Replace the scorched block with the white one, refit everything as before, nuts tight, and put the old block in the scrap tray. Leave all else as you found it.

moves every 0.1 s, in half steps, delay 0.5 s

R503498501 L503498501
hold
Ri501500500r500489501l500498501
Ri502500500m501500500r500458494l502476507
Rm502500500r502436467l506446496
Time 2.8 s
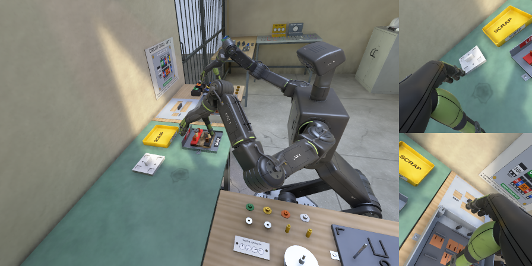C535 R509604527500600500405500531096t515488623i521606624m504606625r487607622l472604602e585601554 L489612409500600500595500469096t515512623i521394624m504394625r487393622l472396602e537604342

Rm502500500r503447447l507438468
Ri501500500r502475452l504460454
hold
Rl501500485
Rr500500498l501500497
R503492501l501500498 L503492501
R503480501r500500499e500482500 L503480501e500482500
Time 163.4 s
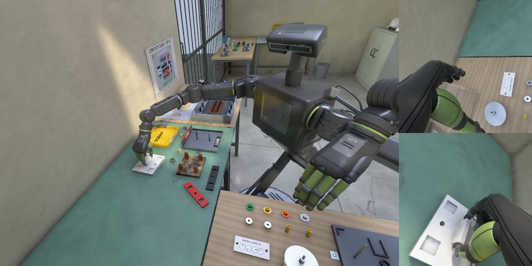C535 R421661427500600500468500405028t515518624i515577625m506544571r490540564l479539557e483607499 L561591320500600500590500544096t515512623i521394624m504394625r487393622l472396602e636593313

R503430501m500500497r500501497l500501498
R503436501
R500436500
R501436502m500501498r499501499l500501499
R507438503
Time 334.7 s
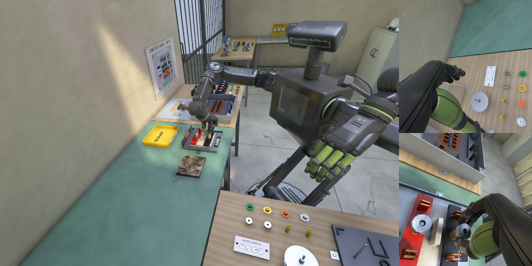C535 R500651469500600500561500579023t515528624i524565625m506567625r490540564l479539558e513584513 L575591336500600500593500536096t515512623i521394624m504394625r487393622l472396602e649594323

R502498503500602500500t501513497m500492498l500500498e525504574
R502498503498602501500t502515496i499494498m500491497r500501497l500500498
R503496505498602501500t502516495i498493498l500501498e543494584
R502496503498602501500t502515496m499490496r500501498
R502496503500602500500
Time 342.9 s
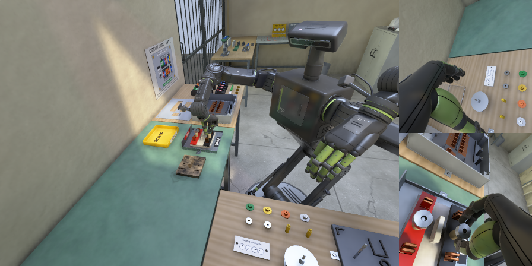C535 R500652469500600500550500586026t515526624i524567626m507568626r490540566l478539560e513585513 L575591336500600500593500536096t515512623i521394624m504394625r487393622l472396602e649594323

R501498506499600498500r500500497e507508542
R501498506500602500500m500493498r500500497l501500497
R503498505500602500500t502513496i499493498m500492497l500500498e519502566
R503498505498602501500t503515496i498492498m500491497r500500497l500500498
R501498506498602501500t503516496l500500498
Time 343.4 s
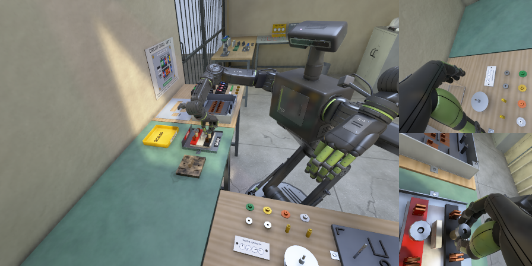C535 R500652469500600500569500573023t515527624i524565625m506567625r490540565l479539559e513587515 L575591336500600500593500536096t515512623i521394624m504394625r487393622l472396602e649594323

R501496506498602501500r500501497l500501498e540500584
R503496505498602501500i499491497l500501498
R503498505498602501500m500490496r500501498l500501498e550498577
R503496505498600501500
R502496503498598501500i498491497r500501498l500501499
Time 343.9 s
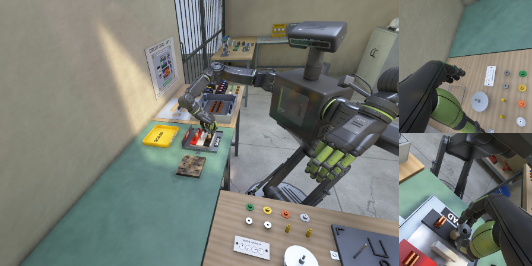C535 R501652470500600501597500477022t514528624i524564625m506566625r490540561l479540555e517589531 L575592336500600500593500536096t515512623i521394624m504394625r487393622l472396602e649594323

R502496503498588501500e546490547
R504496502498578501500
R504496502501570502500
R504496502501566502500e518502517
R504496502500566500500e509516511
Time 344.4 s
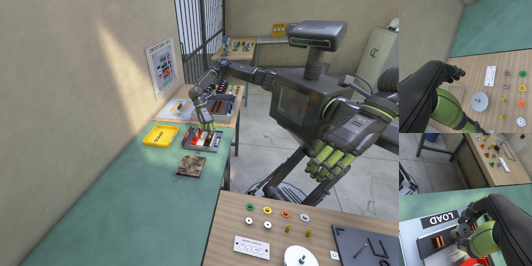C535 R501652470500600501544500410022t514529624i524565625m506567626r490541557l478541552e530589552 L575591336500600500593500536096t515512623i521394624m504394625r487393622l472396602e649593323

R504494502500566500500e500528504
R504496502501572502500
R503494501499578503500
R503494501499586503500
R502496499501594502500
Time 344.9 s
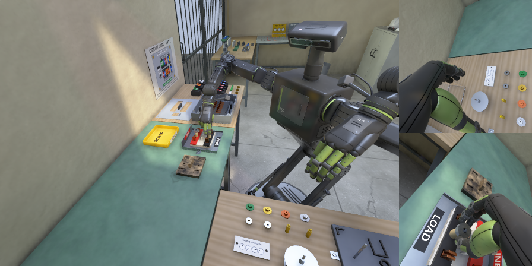C535 R501652469501600501463501407022t515530624i524565625m506567626r490542556l478542551e538587560 L575592336500600500593500536096t515512623i521394624m504394625r487393622l472396602e649594323

R502496499502600499500e435476413
R500496500500602500500
R500496500503602501500
R500496500503602501500e451490398
R500498500502602499500e466476403
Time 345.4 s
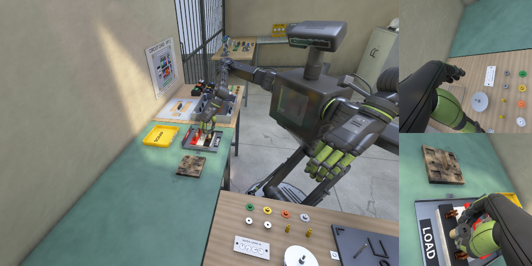C535 R501652469501600499411501455022t515530624i524566625m506567626r490542556l478542551e533590556 L575591337500600500593500536096t515512623i521394624m504394625r487393622l472396602e649594323

R501498502502602499500e479460409
R501498502502602499500e490452419
R500498504500602500500e495466435
R500498504500580500500e499478461
R502498503500538500500
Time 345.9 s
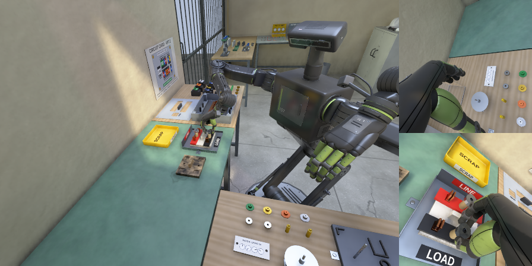C535 R501652469501600500412501548022t516529624i524565625m506566625r490542556l478542551e518586531 L575591336500600500593500536096t515512623i521394624m504394625r487393622l472396602e649593323

hold
hold
R501498502
R501498502500496500500t500508498i499495499m500496499
R501498502500492500500t499500500i500500501m500499500
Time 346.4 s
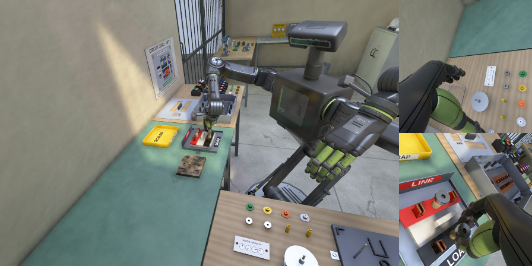C535 R500652469500600500484500599022t516529624i524565625m506566625r490542556l478542551e515577513 L575592336500600500593500536096t515512623i521394624m504394625r487393622l472396602e649594323

R501498502500468500500t500498500i500502500m500502500
R503498501498428501500t500496500i500504500m500504500
R503498501498402501500t500494500i500506499m500506500r500499502l500499501e514482545
R503498501500396500500i500506500m500505500r500499506l500500503
R504496502500396500500t499497500i500503500m500502500r500500505l500499504
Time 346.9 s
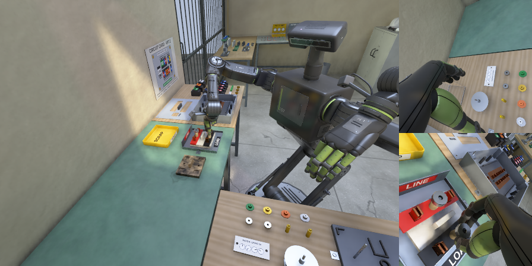C535 R500652469500600500486500599022t516529624i524565625m506566625r490542556l478542551e515577512 L575591337500600500593500536096t515512623i521394624m504394625r487393622l472396602e649594323

R504496502498396501500r500499503e530502587
R504498502499396503500r500500502l501498504e536526605
R505498504499396503500r500500502e546556617
R502498508501400502500r500500502l501499503
R500498507501404502500r500500502
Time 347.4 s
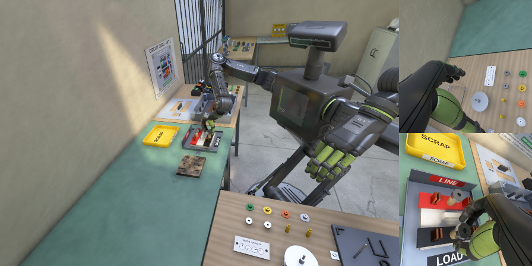C535 R501652469500600500428500569034t516523625i524571625m506572626r490541558l478541552e518574521 L575591336500600500593500536096t515512623i521394624m504394625r487393622l472396602e649594323

R500496504498410501500r500500502l500500502
R500498504498420501500r500500502
R498500504500428500500
R498500504500432500500
R498498504500434500500
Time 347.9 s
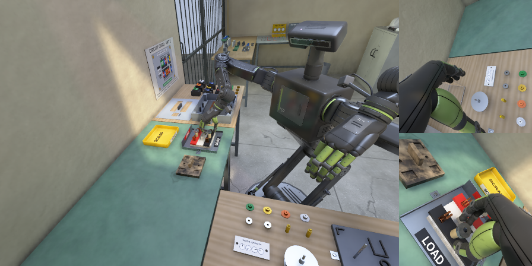C535 R502652469501600501403501477036t515522625i524572626m506573626r490541563l479539558e529582549 L575591337500600500593500536096t515512623i521394624m504394625r487393622l472396602e649594323

R498498504501434502500e498522504
R498500504501434502500e488534496
R499502506500428500500e479536485
R499500503500418500500e470534474
R501500502500410500500
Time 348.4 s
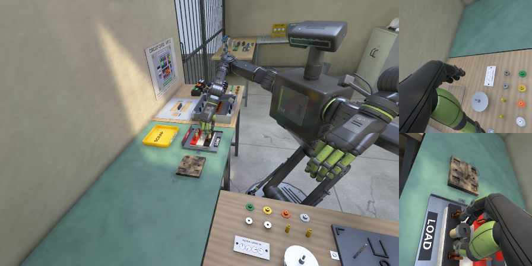C535 R502652470500600501445501417036t515522625i524572626m506573626r490541565l479539560e538587560 L575591337500600500593500536096t515512623i521394624m504394625r487393622l472396602e649594323

R500498500500402500500
R500498500500398500500
R500500500500394500500
R500500500501394502500e451496417
R500500500501396502500e457484416
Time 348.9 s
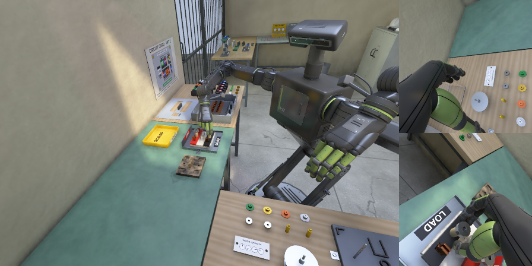C535 R501652470500600501501501400036t515522625i524572626m506573626r490541565l479539560e534595558 L575591337500600500593500536096t515512623i521394624m504394625r487393622l472396602e649593323

R498498501501394502500
R498498501501394502500e472492424
R500502500501396502500e478480427
R500500500501394502500e487462437
R500498500502394503500e494456448
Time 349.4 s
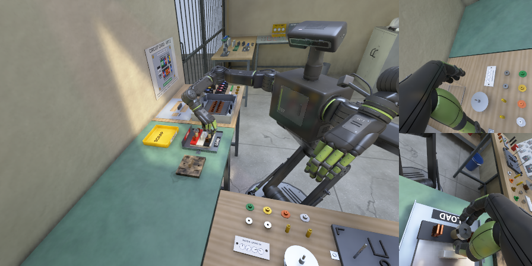C535 R501652470500600500587500451036t515522625i524572626m506573626r490541565l479539560e520597539 L575591337500600500593500536096t515512623i521394624m504394625r487393622l472396602e649594323

R501496497501394502500e499444453
R502500499500420500500
R501498502500462500500
hold
hold
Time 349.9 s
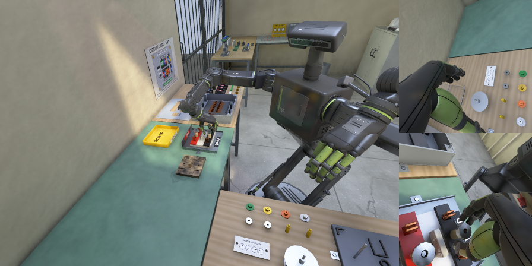C535 R500652470501600499588500548036t515522625i524572626m506573626r490541565l479539560e513592519 L575592336500600500593500536096t515512623i521394624m504394625r487393622l472396602e649594323

hold
R501498502500502500500t500505500i500494500m500494500
R501498502500504500500
R502498503500504500500t500505500i500494500m500494500
R502500503498504501500t500505500i500494500
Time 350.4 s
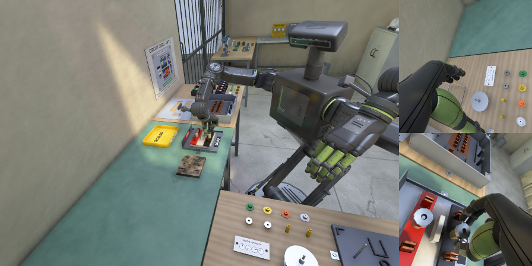C535 R500652469500600500548500588036t515522625i524572626m506573626r490541565l479539560e513585513 L575591336500600500593500536096t515512623i521394624m504394625r487393622l472396602e649594323

R501500502498506501500t500505500i500494500m500499499
R501498502500510500500t500504499i499497499m500496499
R501498502500520500500t501514496i498493498m500491497r500500498l500500498
R502500503500536500500t502520493i498490496m500488495r500500497l501500497e500502504
R502498503500564500500m500489496
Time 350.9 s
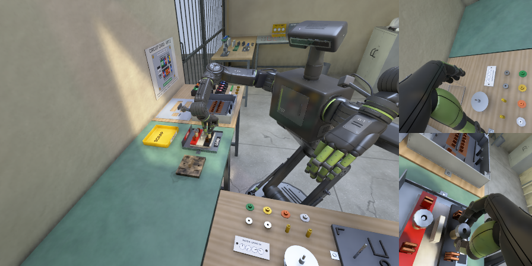C535 R500652469500600500550500587027t515526625i524567626m506568626r490541565l479539560e513585512 L575591336500600500593500536096t515512623i521394624m504394625r487393622l472396602e649594323

R501498506500588500500t502520494i498489497m500488496r500500497l501501497e503508528
R501498506499600498500i498490497r499500497
R503498505497602499500l500500498e511508556
R503498505498602501500t502521493i498490497m499487495r500500497l500500498
R502498503500602500500t502520494m499488496l500500498e524504572
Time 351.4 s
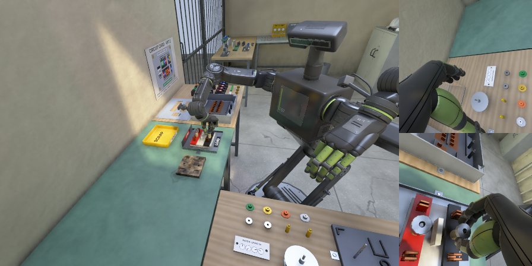C535 R500652469500600500564500577022t515528624i524564626m506566626r490541564l479539558e513586513 L575592336500600500593500536096t515512623i521394624m504394625r487393622l472396602e649594323

R502498503500602500500t503523493m499487495r500501497l500501498
R502496503500602500500t503525491i498488496m500485494l500501498e541496583
R502496503498600501500t503527489i498487495m500484493l500501498
R502496503498600501500t503527490m500483493r500501499
R502496503498602501500r500501499l500501499e554494572
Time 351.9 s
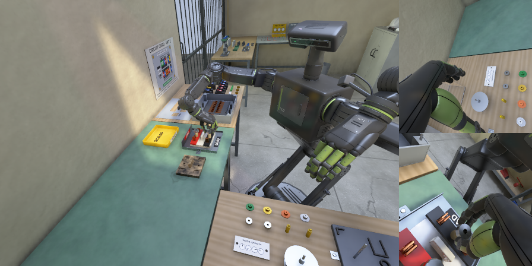C535 R501652470500600500600500496021t515529624i524563625m506566626r490541560l479540555e516588527 L575591337500600500593500536096t515512623i521394624m504394625r487393622l472396602e649593323

R501496502498600501500
R499496503498588501500
R499496503501574502500
R501496502501568502500
R501496502501566502500
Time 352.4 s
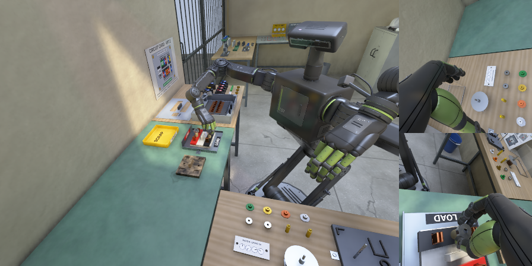C535 R501652470500600500553500415020t516530624i525563625m506567626r490542557l478541552e527588548 L575591336500600500593500536096t515512623i521394624m504394625r487393622l472396602e649594323

R501494502501562502500e509508511
R501494502501562502500e502524508
R499496503501570502500e492528498
R499494503501576502500t501525490i497487496m500481492r500501499
R499494503501582502500
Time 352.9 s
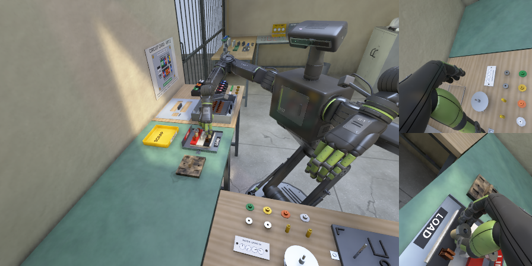C535 R502653469501600500476501403020t516530624i525563625m506567626r490542556l478542551e537586559 L575591336500600500593500536096t515512623i521394624m504394625r487393622l472396602e649594323

R499496503501590502500
R499496503501598502500
R499496503500602500500
R498496504502604499500e441484400
R499498506504604500500
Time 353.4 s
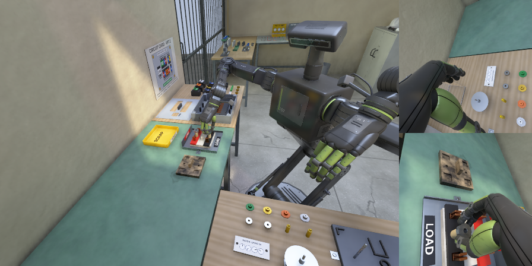C535 R502653469501600500427501432020t516531624i525563625m506567626r490542556l478542551e536590559 L575591337500600500593500536096t515512623i521394624m504394625r487393622l472396602e649594323

R501498506504604500500t505526490i497489496e460488405
R501498506503604498500e474466405
R504498507503594498500e487452419
R505498509503568498500e495466447
R502498503500496500500t509526490m497479491e500502500
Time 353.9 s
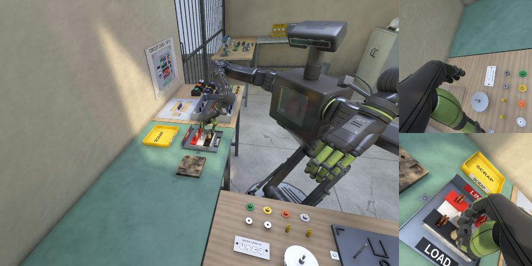C535 R501652468501600498403501523020t514530624i525562625m507567626r490543556l478542551e521587539 L575592336500600500593500536096t515512623i521394624m504394625r487393622l472396602e649594323

hold
hold
hold
hold
R507496503t502522492m500481492
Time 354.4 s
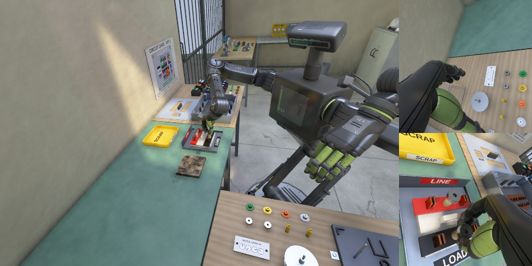C535 R499652468500600499454501589020t511530624i525561625m508568626r490543556l478542551e515579518 L575592336500600500593500536096t515512623i521394624m504394625r487393622l472396602e649594323

Rt498509497i500497499m501491497
R509494504t494492502i501502501m500501500
R509490504t493489502i501505501m500503500
R509476504t493488502i500506501m500505500e505478497
R503464498t494487501i500511500m500507499r500499502l500499501e509462495
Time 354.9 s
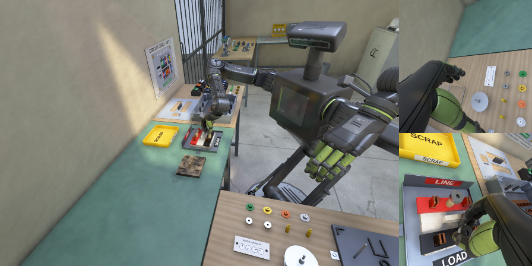C535 R499652468499600498444501583015t520533623i523559624m505567626r490543556l478542551e515581520 L575591336500600500593500536096t515512623i521394624m504394625r487393622l472396602e649594323

R488460472500486500500t496490501i499511500m501505499r500498506l501498505e505466478
R472468447502474499500t497494500i500508500m501501499r500499505l500499503e499478461
R462480427503470501500t498498501r500499503l501498506
R459496417501470502500t499500500m501498500r500498504
R459504415500468500500
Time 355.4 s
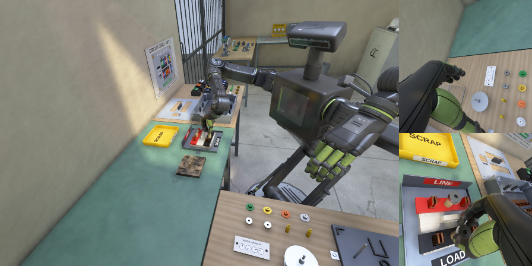C535 R500650469500600498444501583022t519530623i524563625m505570626r490543556l478542551e516579520 L575591337500600500593500536096t515512623i521394624m504394625r487393622l472396602e649594323

R460508416500468500500l500500502
R461514418499470503500r500500502
R460520419499470503500l500500501
R460526419501470502500
R463532424500470500500r500501501
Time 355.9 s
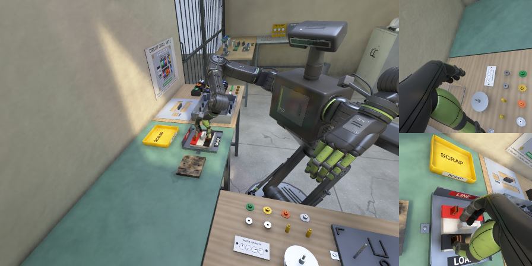C535 R492644453500600500428500570038t515521624i524573625m506573625r490541561l479539557e515574508 L575592336500600500593500536096t515512623i521394624m504394625r487393622l472396602e649594323

R473534444498468501500
R485532467499470503500
R495518489499482503500
R500506500
hold
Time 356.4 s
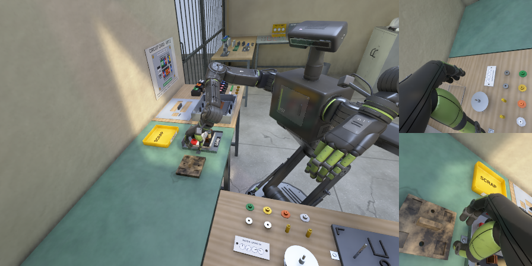C535 R481648429501600501411500546037t515521624i524573625m506573625r490539565l479539559e514580491 L575591336500600500593500536096t515512623i521394624m504394625r487393622l472396602e649594323

hold
R501510502t500504500i500496500m500495500
R499522503
R500528504m500495500
R502526503t500501500i499500500m500499499
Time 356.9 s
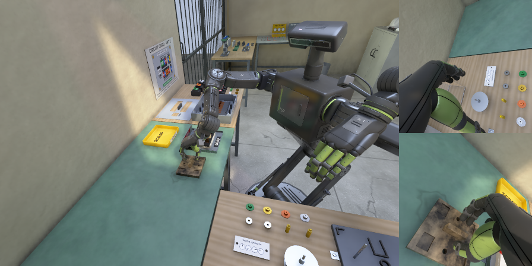C535 R476655420500600501404500527037t515521624i524573625m506573625r490540566l479539559e514585486 L575591337500600500593500536096t515512623i521394624m504394625r487393622l472396602e649594323

R501514502t501510498i499496499m500495498r500500499l500500499
Rt500504499i500499500m500498499r499500500l501500500
Rt501513497i500494499m500493498r500500498l500501498
R502498503t499496501i501500501m500502501r500500501l500500501
Rt500503500i500499500m500499500r500500499l500500499
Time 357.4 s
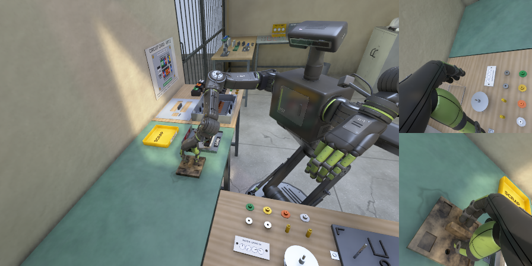C535 R476659420500600501404500528029t515525624i524569625m506568625r490540566l479539559e513588486 L575591336500600500593500536096t515512623i521394624m504394625r487393622l472396602e649594323

Rt499497502i500498501m500498502r500500501l500500501
Rt500501501i500496500m500497501
Rt500501501m500497501r500500501
Rt500503500i500495500m499500500
Rt500504500m500501500
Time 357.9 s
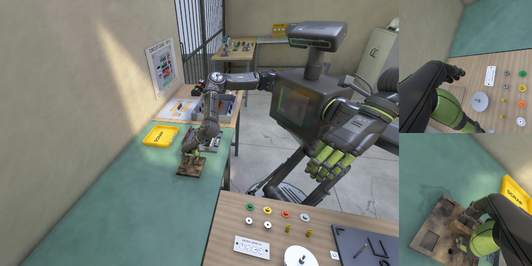C535 R476661420500600501404500528016t516533622i523566624m506563623r490540565l479539558e513589485 L575591336500600500593500536096t515512623i521394624m504394625r487393622l472396602e649594323

Rt500504500i500498500m500501500
Ri500501500
Rt500503500
Rt500504500
hold
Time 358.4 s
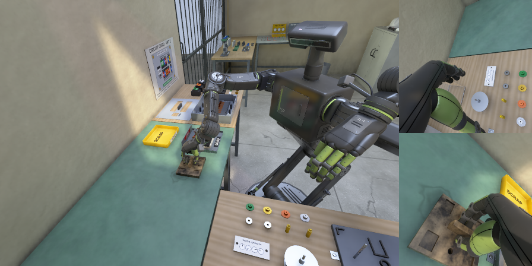C535 R476662420500600501404500528015t515533624i524562625m506562626r490540566l478539559e513589486 L575591336500600500593500536096t515512623i521394624m504394625r487393622l472396602e649594323

Rt500503499i499496499m500497499
Rt501513495i499491497m500492497r500500498l501500499
Rt502522490i498486495m499488495r500500497l501500497
Rt503526488i498486495m499487494
Ri497486495r500500497
Rr500500497l500500498
Rl501500498
Rr500500497l501501498
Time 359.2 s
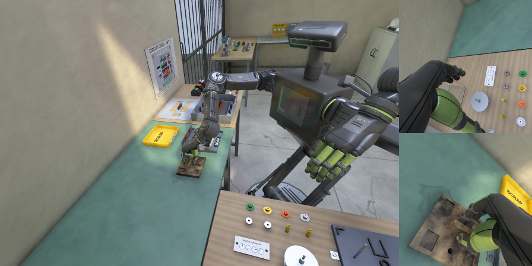C535 R476661420500600501404500528009t515538624i524562625m506562625r490540566l478539559e513589486 L575591336500600500593500536096t515512623i521394624m504394625r487393622l472396602e649594323

Rl500501498
Rr500501497l500500498
Rl500500498
hold
Rr499501498l500501499
hold
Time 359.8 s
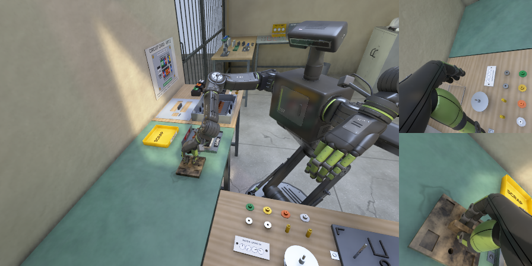C535 R476662420500600501404500528007t515539624i523561625m506561625r490540560l479540554e513589485 L575591336500600500593500536096t515512623i521394624m504394625r487393622l472396602e649594323

hold
R500496504r500502499l500501499
hold
R500496504
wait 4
R501488502
R500478504
R491450515
R479428531e503456531
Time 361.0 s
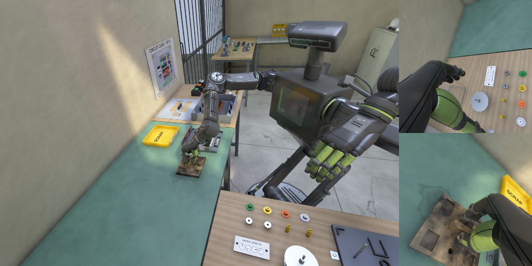C535 R476662421500600501404500528007t515539624i523561625m506561625r490543556l478542551e513589486 L575591336500600500593500536096t515512623i521394624m504394625r487393622l472396602e649594323

R465422554
R456434569
R448450579
R444460581
R443468582e503494559
R444474584e506490552
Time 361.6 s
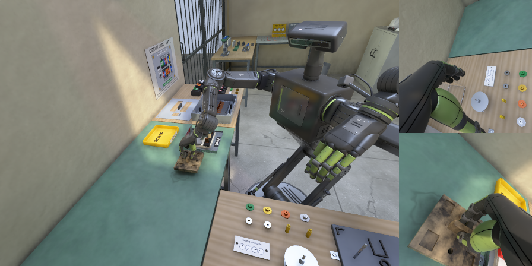C535 R474653424500600501404500528007t515539624i523561625m506561625r490543556l478542551e513584490 L575592336500600500593500536096t515512623i521394624m504394625r487393622l472396602e649594323

R445480586
R443486587
R442490585501500502500
R443496587
R445504586e504510530
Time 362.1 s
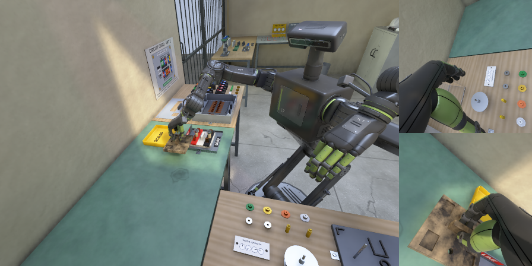C535 R461642442500600501404500528007t515540624i523561625m506561625r490543556l478542551e514579508 L575591337500600500593500536096t515512623i521394624m504394625r487393622l472396602e649594323

R445512583
R448524579
R454538573501502502500t502525488
R469544549
R486540523
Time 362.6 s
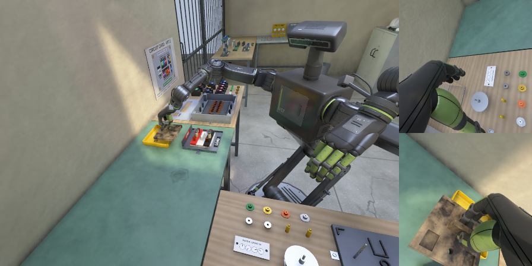C535 R443639468500600501404500527007t515540624i523561625m506561625r490543556l478542551e515581521 L575591337500600500593500536096t515512623i521394624m504394625r487393622l472396602e649594323

R497520507
R501500502
hold
hold
R503494501
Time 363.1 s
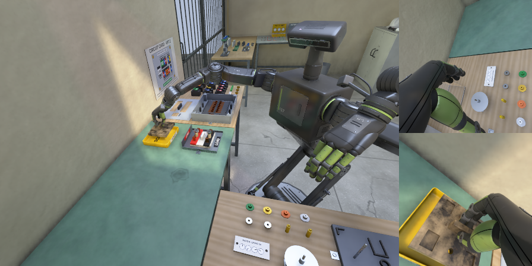C535 R430648487500600501404500528006t515540624i523561625m506561625r490543556l478542551e515588525 L575591337500600500593500536096t515512623i521394624m504394625r487393622l472396602e649594323

hold
hold
R503494498
hold
hold
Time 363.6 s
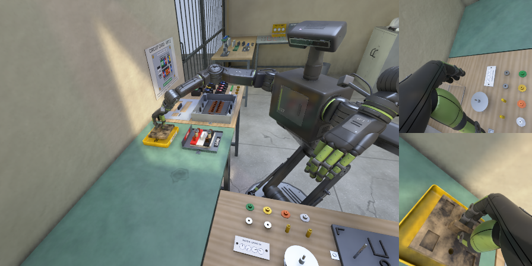C535 R429652488500600501404500528006t515540624i523561625m506561625r490543556l478542551e515590525 L575591337500600500593500536096t515512623i521394624m504394625r487393622l472396602e649594323

R503494501
hold
R500500500
R495512496499500503500
R495520496498500504500e496508490
